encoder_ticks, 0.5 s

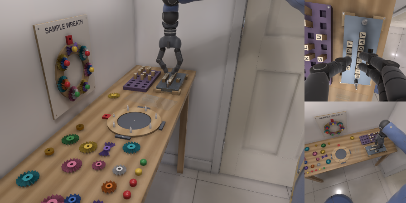R joints 122 48 -130 91 -77 20 -72, 803 -475 80, -2 -2 -100, -94 -34 2, 17, tips 0 -20 177, 15 19 178, -15 19 178. Torso joints 509. Base. Camera 218 540 478, 51 -74 -45, -83 -56 0
3442,2598,571,3086,1176,2276,1226,17,0,-20,177,15,19,178,-15,19,178,509,0,0,2048

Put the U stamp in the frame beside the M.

3383,2507,566,2886,1195,2335,1156,16,0,-20,176,15,19,178,-15,18,178,509,0,0,2048
